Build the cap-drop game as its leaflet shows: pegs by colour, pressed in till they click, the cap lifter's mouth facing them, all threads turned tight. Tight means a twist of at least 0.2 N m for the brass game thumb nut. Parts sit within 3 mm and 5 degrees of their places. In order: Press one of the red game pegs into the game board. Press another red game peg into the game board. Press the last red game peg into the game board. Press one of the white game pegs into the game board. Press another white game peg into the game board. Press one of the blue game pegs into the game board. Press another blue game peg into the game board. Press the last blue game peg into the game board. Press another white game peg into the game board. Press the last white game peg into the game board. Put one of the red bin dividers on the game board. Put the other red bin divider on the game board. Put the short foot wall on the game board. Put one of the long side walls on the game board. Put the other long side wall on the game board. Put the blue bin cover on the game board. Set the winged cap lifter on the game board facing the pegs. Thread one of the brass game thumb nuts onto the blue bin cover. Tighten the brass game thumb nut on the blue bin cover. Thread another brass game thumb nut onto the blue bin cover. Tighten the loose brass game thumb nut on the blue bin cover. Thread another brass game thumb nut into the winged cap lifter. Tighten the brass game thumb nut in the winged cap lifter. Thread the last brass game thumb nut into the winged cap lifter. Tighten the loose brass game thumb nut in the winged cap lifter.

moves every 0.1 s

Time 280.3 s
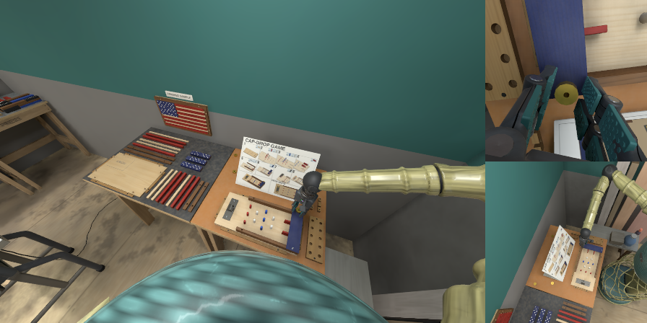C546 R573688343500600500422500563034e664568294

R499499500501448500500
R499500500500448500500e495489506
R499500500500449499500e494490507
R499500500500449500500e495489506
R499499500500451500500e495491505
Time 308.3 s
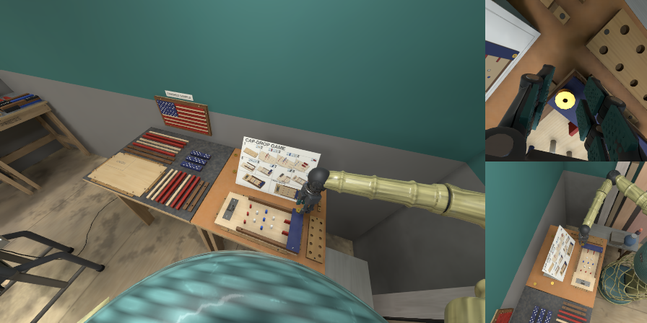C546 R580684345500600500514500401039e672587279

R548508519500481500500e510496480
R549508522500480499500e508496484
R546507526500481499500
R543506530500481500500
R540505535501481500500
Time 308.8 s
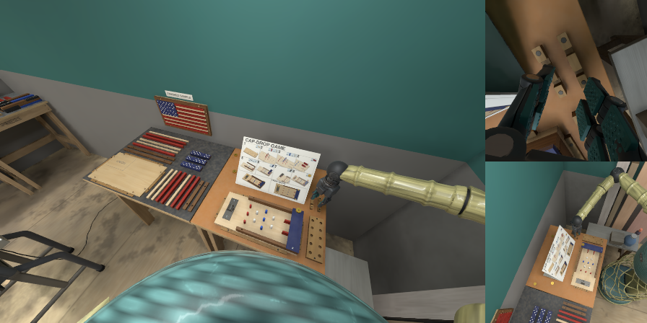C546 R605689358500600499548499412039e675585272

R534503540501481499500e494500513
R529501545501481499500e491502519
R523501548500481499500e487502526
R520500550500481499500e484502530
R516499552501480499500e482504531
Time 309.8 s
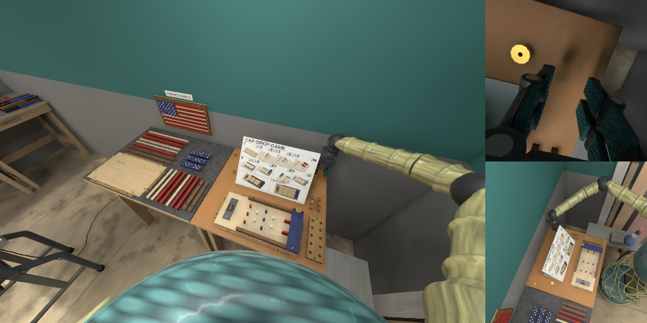C546 R620690409499600499594500466039e656588303

R457506523501482499500e474507527
R462513515501484499500e478509521
R474518508501488500500
R488516504501493500500
R496510501501496500500
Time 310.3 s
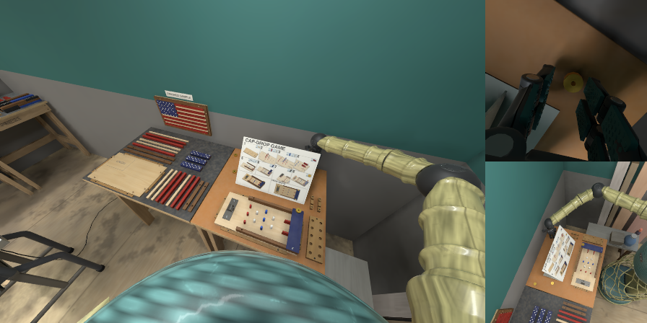C546 R605697417500600500600500491039e646593313

hold
R499499499500500500500
hold
R500500500
R504504502
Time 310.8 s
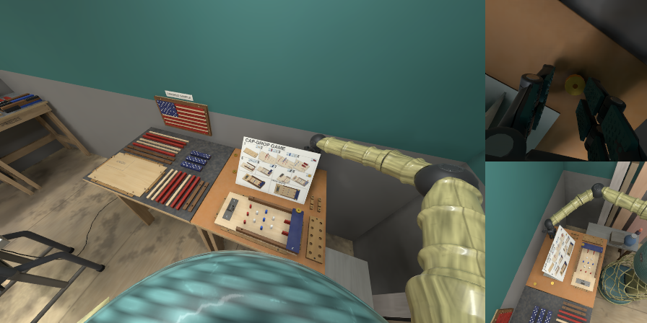C546 R605698417500600500600500492039e645593313

R509507503
R507510502
R502511500500500500461
R499507500
R500502500
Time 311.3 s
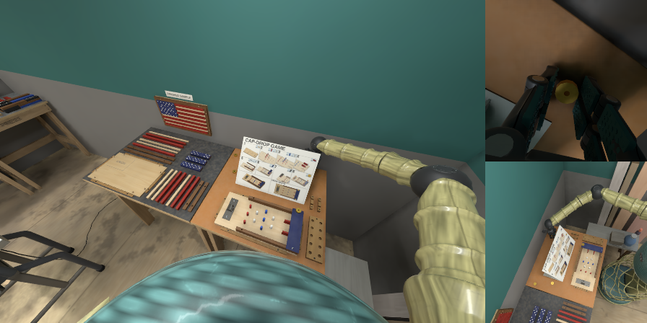C546 R607702418500600500600500492023e644596314

hold
R500498499
R500493500e503499497
R500485500500498500500e504496498
R500476500500489500500e506489496
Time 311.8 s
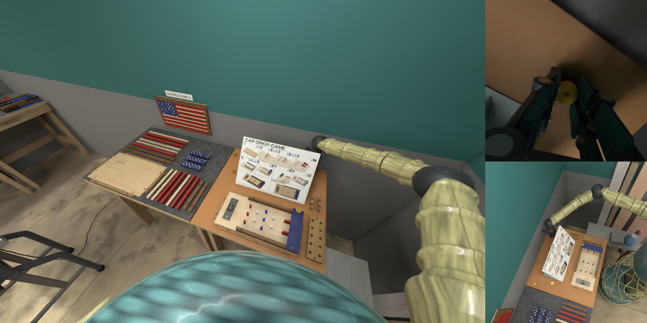C546 R607699418500600500600500493022e645594313

R503468498500479500500e509484494
R517467493500469500500e516483487
R531471487500462500500e522484480
R539481478500459500500e527487472
R536493469500459500500e528493469
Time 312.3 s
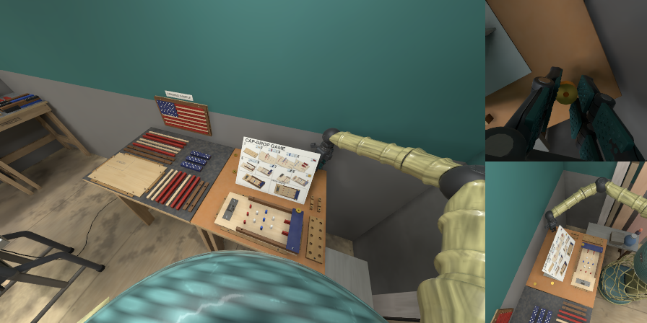C546 R619685412500600500587500549022e655587305

R522499459500458500500e529495464
R505499451499458500500e527496463
R493499448499458499500e524493465
R486500447499459500500e521494467
R482500448499459500500e519496467
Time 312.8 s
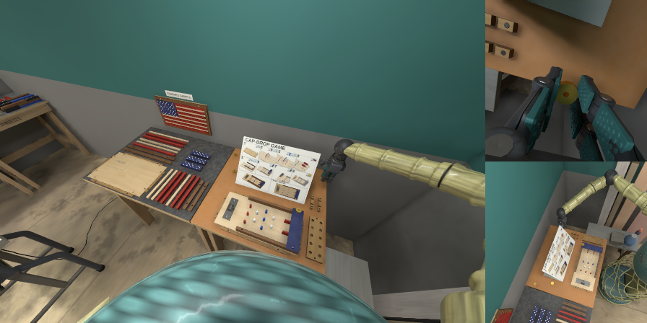C546 R622684387501600500526499596022e669583285

R481499450499459500500e516496470
R477500451499458500500e513495475
R473499454499459500500e511496478
R467499456499458500500e507497485
R464499460499459500500e503497493
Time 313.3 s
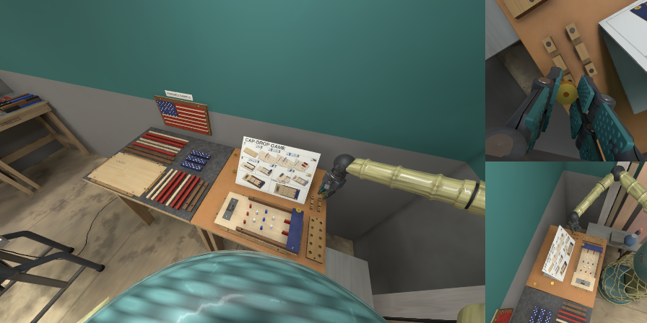C546 R609684361501600501451500587022e676581272

R459499464499458500500e500499500
R456498468499458500500e497499507
R453498472499458500500e494499514
R452498475499459501500e491500519
R451498476499459501500e489500523
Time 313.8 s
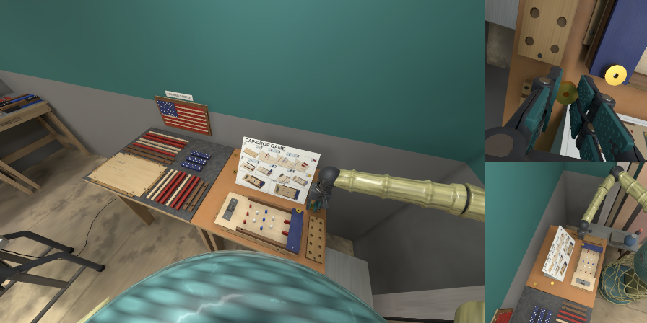C546 R586684344501600500404500527022e674581276

R451498476500458500500e487497527
R451497476500458500500e483497531
R451497477500459500500e480500533
R451498476499459500500e478501535
R452498476499460500500e474498538
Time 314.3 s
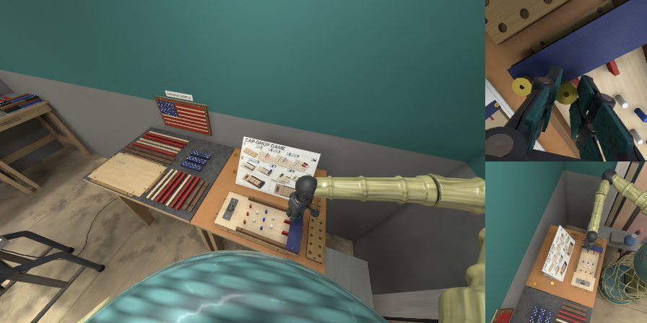C546 R559682331501600500413501451022e664580293

R454497477499461501500e471496538
R457498479500463501500e470497536
R466498483500471500500e476498529
R476498488500480500500e481498521
R488499494499490501500e491500509
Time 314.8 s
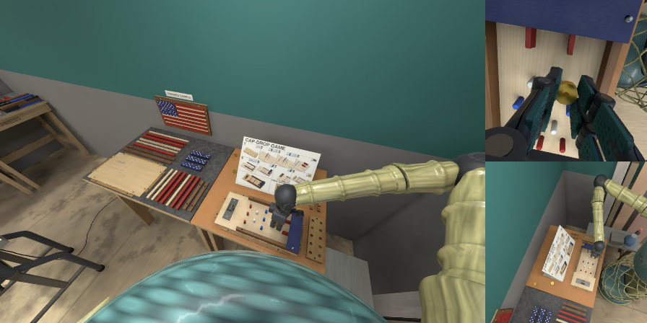C546 R540681321501600500455501411022e651579310

hold
R500500499500500500500
hold
hold
hold
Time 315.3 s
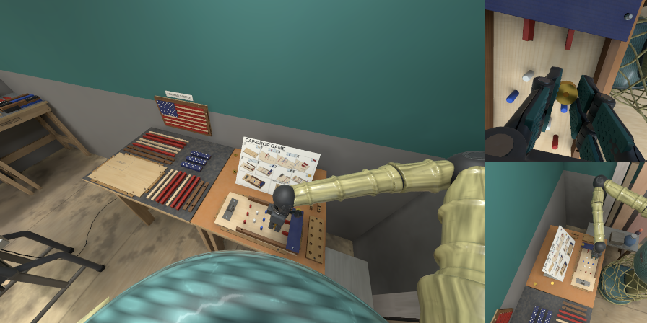C546 R539681321500600500458500409022e650579311

Re494487506
R500500500e490472511
Re486467513
Re484467513
Re483466513
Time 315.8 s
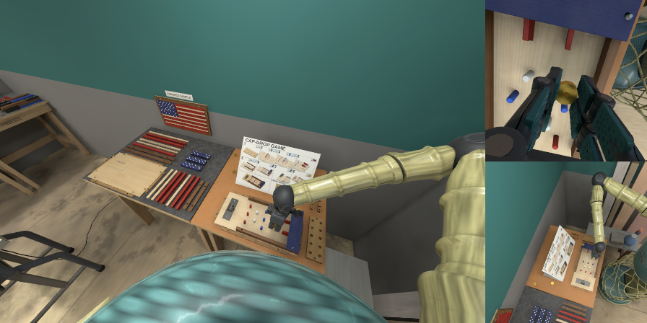C546 R539681321500600500458500409022e644566316

Re480465513
R499499500e478465513
Re475466513
Re474466512
R499499500e474467511
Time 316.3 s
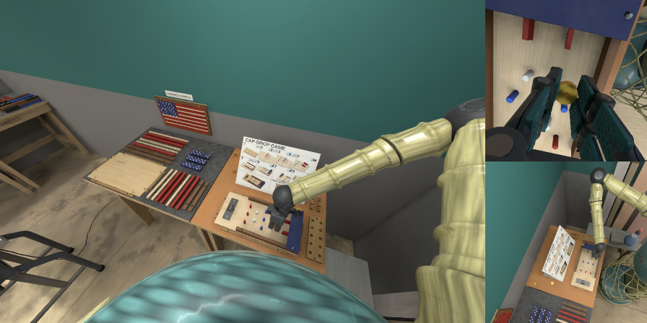C546 R539681321500600500458500409022e632548323

Re470468511
Re469467510
Re468468509
Re466470508
Re469474507
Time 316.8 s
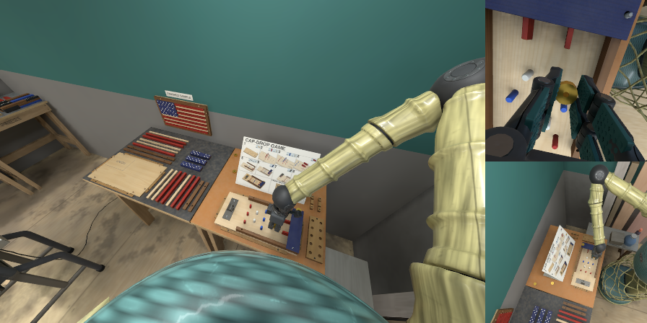C546 R539681321500600500457500409022e616531328

hold
hold
hold
B499500497
B494500484
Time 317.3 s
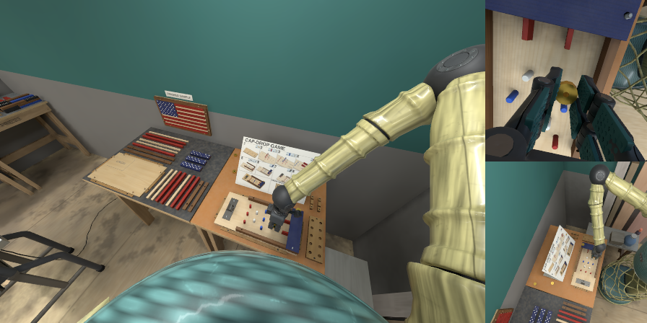C546 R538681321500600500457500409022e611528329

R500500499 B488500466
R502499497 B483501450
B481501440
B480501441
B482501448
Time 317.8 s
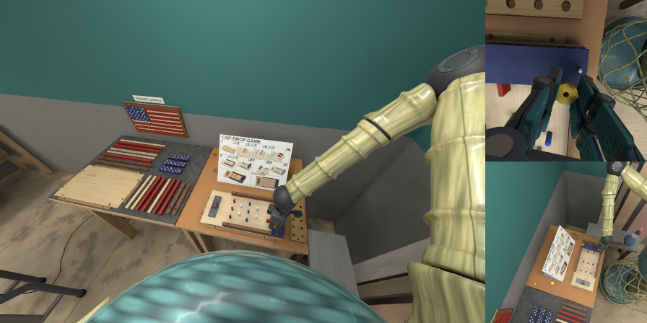C546 R539681321500600500458500409022e611528329

B487501461
B493500480
hold
R498501502
R498500501
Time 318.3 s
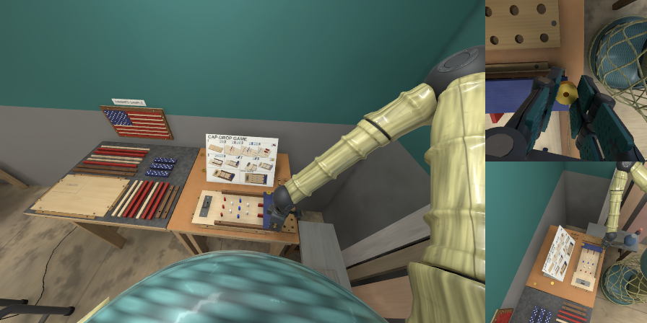C546 R539681321500600500457500409022e612528329

hold
hold
hold
hold
hold
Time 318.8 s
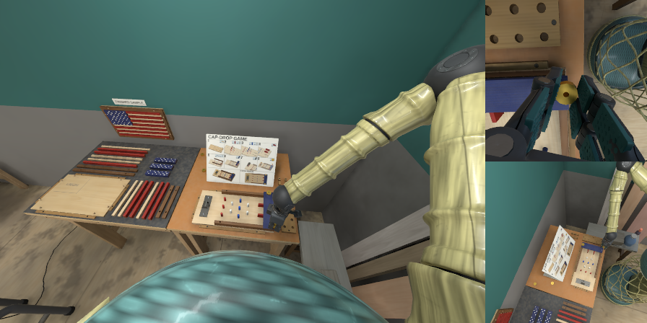C546 R539681321500600500457500409022e611528329

hold
R499506501
R498512502
R498509502
hold
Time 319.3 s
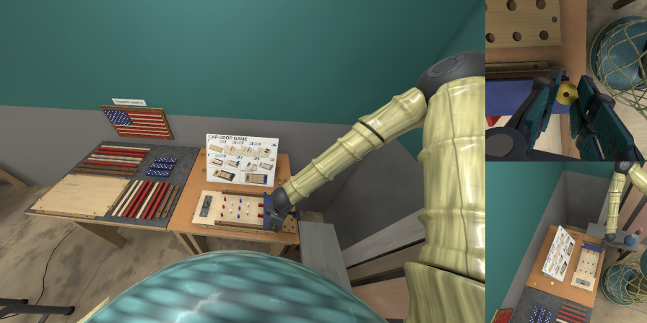C546 R538685321501600500457500409022e610531330

hold
hold
hold
hold
R490501503
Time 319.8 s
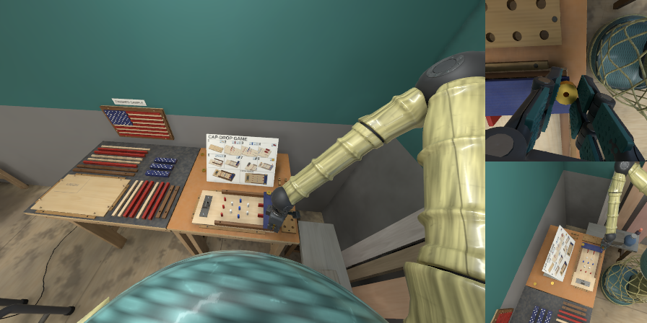C546 R538685321500600500457500409022e610531331

R482502506e488505508
R486502505500500500500e491506506
R494503502
R500503500
hold
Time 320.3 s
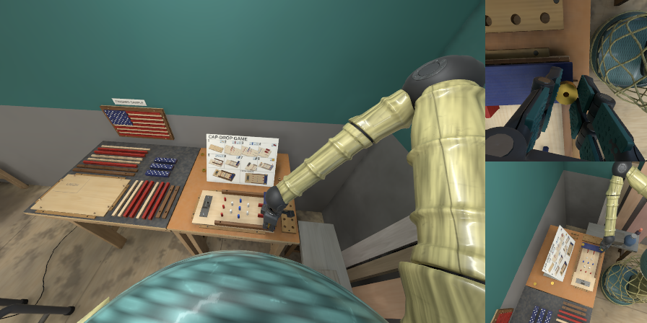C546 R533686323500600500457500409022e606533333

R500501500
R499502500
R499503500
R500503500
hold
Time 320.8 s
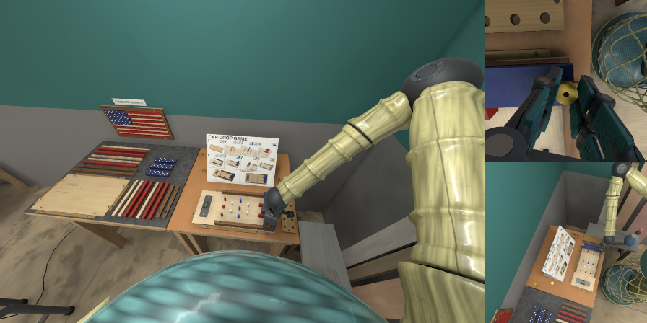C546 R533687323500600500457500409022e606535334

hold
hold
R499500499500524500500e517514497
R499501499500548500500e532527494
R500501499500556501500e534530492
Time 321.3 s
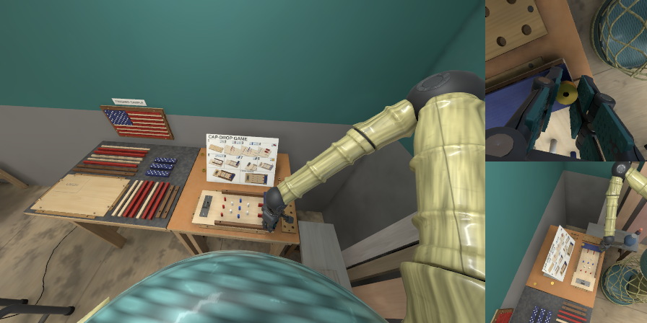C546 R533688323501600500422500437022e613540333

R500501499500557501500e533531491
R500501499500556500500e532532490
R500500500500556501500
R500500500500556501500e523527490
R500500500500556500500e523529490
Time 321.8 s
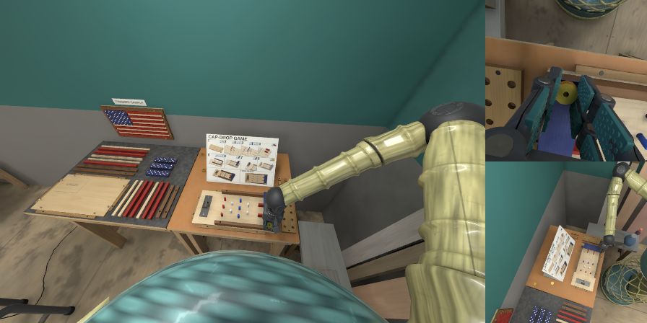C546 R533688323500600500406500535022e627555328

R500500500500556500500
R500500500500556501500e519527489
R500500500500555500500e519528489
R500500500500555501500
R500500499500555501500
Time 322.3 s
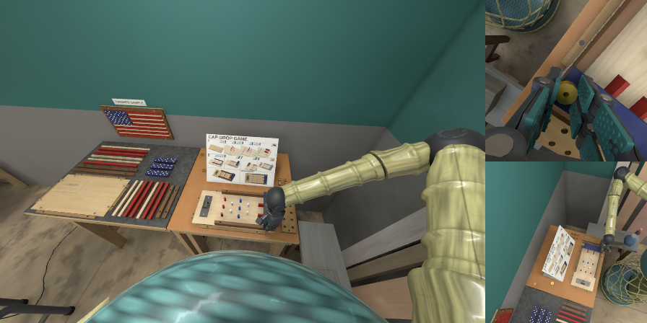C546 R533688323500600500483500598022e637569322

R500500499500555500500
R500500499500556500500e516530487
R500501499500556500500
R501500500500555500500e513526488
R501501500500553500500
